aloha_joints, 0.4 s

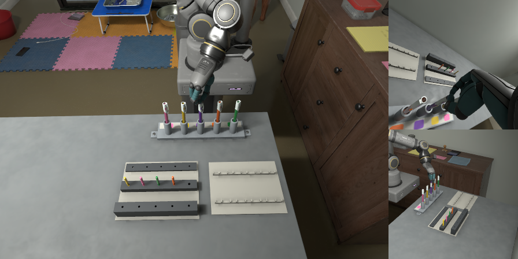R joints -78 -38 -55 141 -79 69 102, 387 -22 147, 8 -6 -100, 77 -64 10, 0, tips 15 31 91, 16 45 93, 5 38 53. Torso joints 527. Base. Camera 839 -30 602, -62 -1 -79, 0 100 -2
[-1.365, -0.660, -0.954, 2.456, -1.376, 1.211, 1.775, 0.00, 0.015, 0.031, 0.091, 0.016, 0.045, 0.093, 0.005, 0.038, 0.053, 0.527, 0.000, 0.000, 0.000]

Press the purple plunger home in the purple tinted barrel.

[-1.365, -0.660, -0.954, 2.456, -1.376, 1.211, 1.775, 0.02, 0.015, 0.028, 0.091, 0.015, 0.048, 0.093, 0.005, 0.038, 0.053, 0.527, 0.000, 0.000, 0.000]
